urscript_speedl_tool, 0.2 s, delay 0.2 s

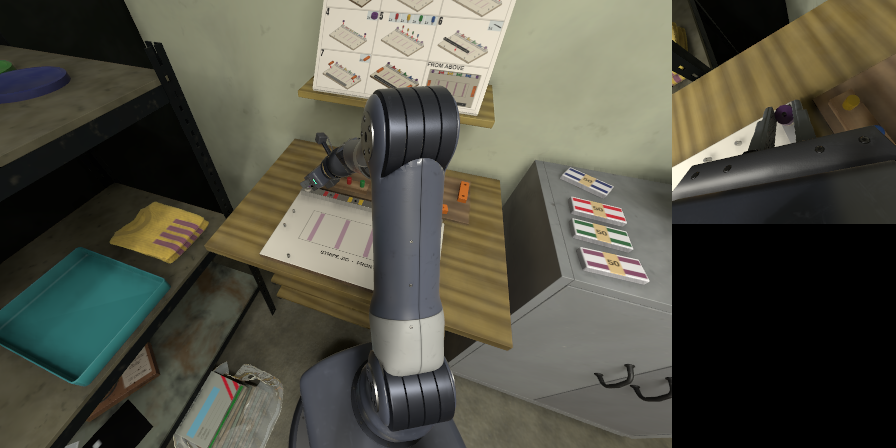R -88 532 632, -59 70 40, 56 1 83, 24. Base. Camera 601, 0 76 65, 100 0 0

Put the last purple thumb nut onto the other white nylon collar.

speedl(in_tool([0.003, 0.000, -0.002, 0.00, 0.01, 0.00]), a=5)
rq_move(252)
set_base([0.000, 0.000, 0.00])
